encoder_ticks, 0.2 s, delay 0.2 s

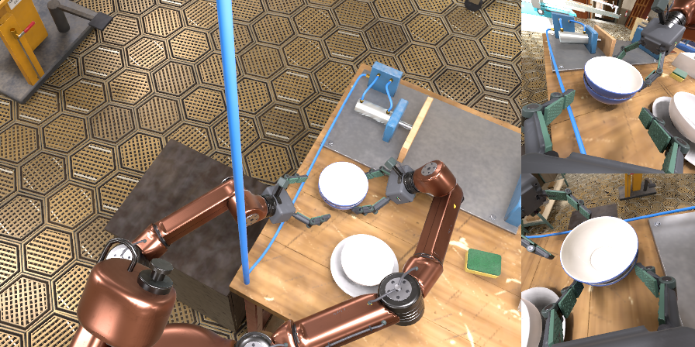R joints 112 114 -119 56 -26 90 -99, 509 -675 958, 37 54 -76, 83 -56 0, 110. L joints 109 -7 -59 48 -94 39 -7, 526 -534 972, 14 -86 -49, -99 -16 0, 132. Torso joints 205. Camera -137 -175 2485, 46 -13 -88, -28 -96 0
3320,3344,692,2684,1750,3073,922,110,3292,1970,1379,2598,982,2489,1966,132,205

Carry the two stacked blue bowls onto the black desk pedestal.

3320,3345,693,2686,1750,3074,921,110,3295,1916,1394,2511,1005,2479,1902,121,205
